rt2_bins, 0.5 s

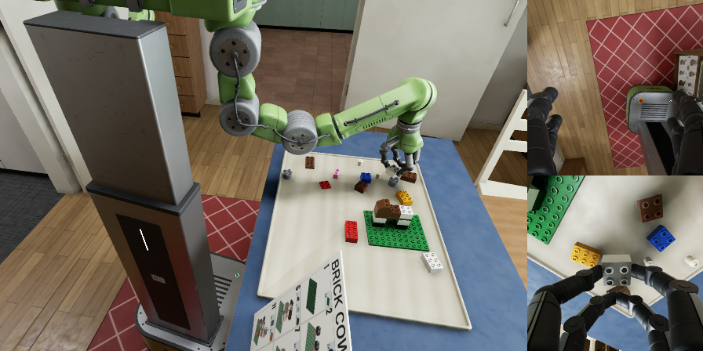R 246 -648 968, 12 -10 -99, 62 79 0, 25, tips 18 -18 146, 18 22 146, -18 5 146, -18 -4 147. L 490 358 997, 0 0 -100, 0 -100 0, 126, tips 18 74 147, 18 -74 147, -18 -74 147, -18 74 147. Base. Camera -614 -493 1580, 72 23 -65, 32 -95 1

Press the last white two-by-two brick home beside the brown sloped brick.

0 64 120 140 129 128 54 235 128 128 128 128 128 128 128 128 128 128 128 128 128 128 128 128 128 128 0 128 128 128 128 128 128 128 128 128 128 128 128 128 128 128
